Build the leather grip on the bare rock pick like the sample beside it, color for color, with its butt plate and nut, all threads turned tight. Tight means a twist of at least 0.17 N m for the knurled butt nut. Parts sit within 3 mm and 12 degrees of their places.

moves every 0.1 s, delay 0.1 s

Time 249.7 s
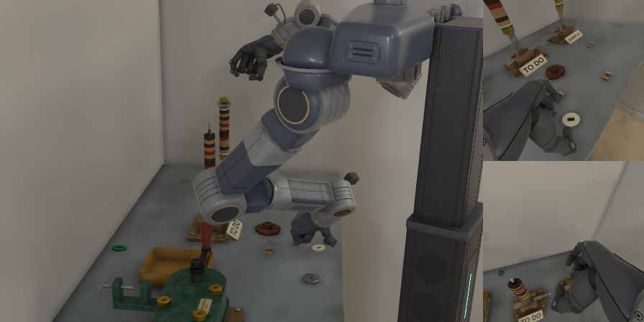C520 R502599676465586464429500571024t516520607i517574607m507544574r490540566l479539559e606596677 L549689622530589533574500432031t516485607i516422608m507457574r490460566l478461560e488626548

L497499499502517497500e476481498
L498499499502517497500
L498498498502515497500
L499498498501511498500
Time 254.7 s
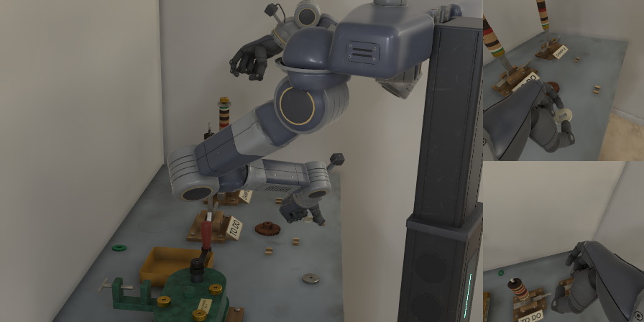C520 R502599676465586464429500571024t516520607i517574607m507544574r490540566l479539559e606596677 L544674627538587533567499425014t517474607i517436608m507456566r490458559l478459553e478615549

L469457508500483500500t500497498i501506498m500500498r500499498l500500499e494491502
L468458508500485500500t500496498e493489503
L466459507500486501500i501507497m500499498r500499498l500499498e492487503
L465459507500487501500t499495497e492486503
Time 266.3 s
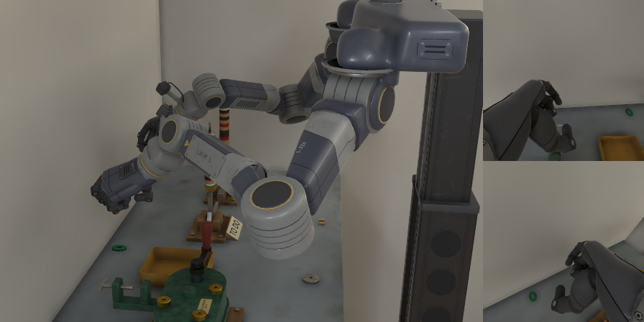C520 R441641636459587472445501584024t516520607i517574607m507544574r490540566l479539559e537615679 L443632551492586550599500515024t516481606i517426608m507457574r490460566l479461559e514598462

R486545477500518500500e473514464
R487546479500518500500e475512463
R488547482500518500500e477510463
R489548486500517501500e479507463
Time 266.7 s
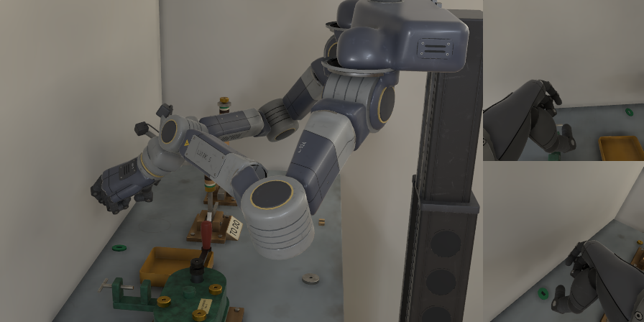C520 R434664626452587486473501596024t516520607i517574607m507544574r490540566l479539559e523623659 L443632550492586550599500515024t516481606i517426608m507457574r490460566l479461559e514598462

R491548489500516500500e481504463
R493544493500515500500e483501464
R495538495500512500500e485500467
R497526497500508500500e488499475
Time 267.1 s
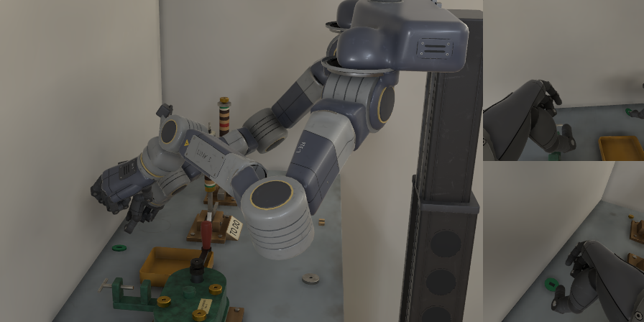C520 R430684622450587497495500600024t516520607i517574607m507544574r490540566l479539559e516624644 L443632550492586550599500515024t516481606i517426608m507457574r490460566l479461559e514598462

R498515499500505500500
R500506500500503500500
hold
hold
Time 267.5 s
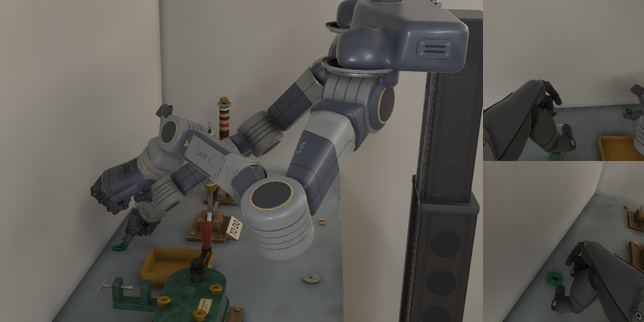C520 R429688622450587500500500600024t516520607i517574607m507544574r490540566l479539559e514624640 L443632550492586550599500515024t516481606i517426608m507457574r490460566l479461559e514598462

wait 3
R500499502
hold
R501499502
hold
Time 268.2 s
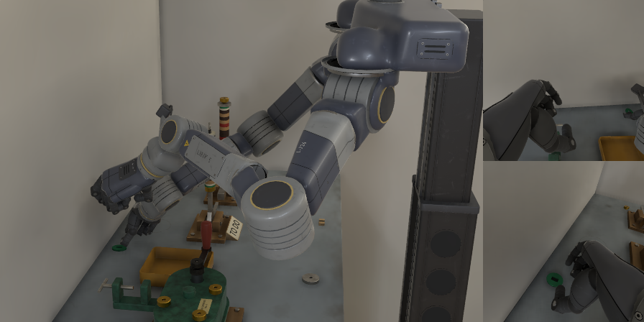C520 R429688622450587500500500600024t516520607i517574607m507544574r490540566l479539559e514624640 L443632550492586550599500515024t516481606i517426608m507457574r490460566l479461559e514598462

hold
hold
R500502500
R498505500500501501500
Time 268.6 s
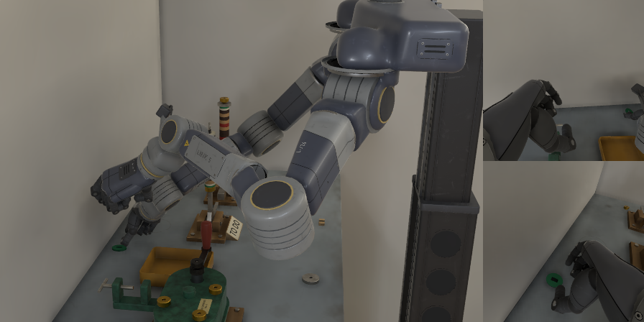C520 R429689622450587500500500600024t516520607i517574607m507544574r490540566l479539559e514624640 L443632550492586550599500515024t516481606i517426608m507457574r490460566l479461559e514598462

R496509499500502501500
R494511498
R494512499500501500500
R495510500
